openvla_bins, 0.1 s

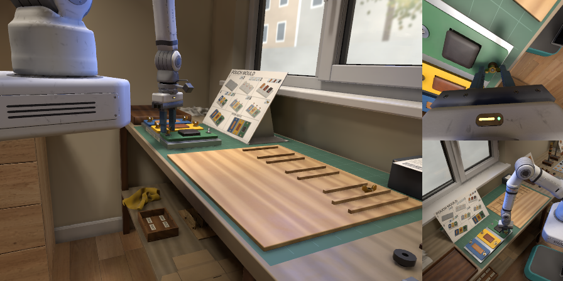R -149 -43 998, -4 97 25, -50 20 -84, 35. Base. Camera 270, 5 -97 -24

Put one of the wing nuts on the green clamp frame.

128 128 128 128 128 128 115 128 128 128
